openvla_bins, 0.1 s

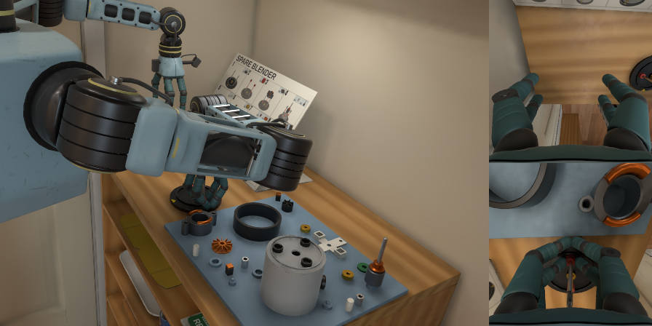R -89 87 1044, -6 91 42, -85 17 -50, 0, tips 19 -5 130, 19 8 130, -19 14 131, -19 -14 131. L -213 -169 1244, -10 90 43, 52 42 -75, 91, tips 18 53 131, 19 -54 131, -19 -53 131, -19 53 131. Base. Camera 577, 10 -89 -44

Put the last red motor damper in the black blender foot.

128 127 128 128 128 128 4 128 121 129 128 135 129 128 134 130 128 122 129 128 128 128 128 128 128 208 128 128 128 128 128 128 128 128 128 128 128 128 128 128 128
